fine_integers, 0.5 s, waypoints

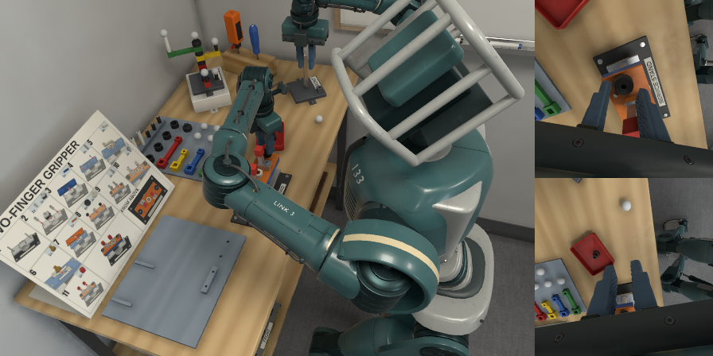R 353 -363 257, 1 0 -100, -100 0 -1, 18. L 402 -147 142, 1 0 -100, -82 57 -1, 30. Base. Camera 37 580 931, 30 -59 -75, -93 -35 -10
35322,-36277,25691,-22200,22124,-17,1789,40203,-14708,14175,-14526,27795,-54,3045,0,0,0

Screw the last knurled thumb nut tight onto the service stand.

35324,-36274,25697,-22202,22121,-11,1789,37598,-11106,21529,-18071,25593,-25,7045,-2,-1,0
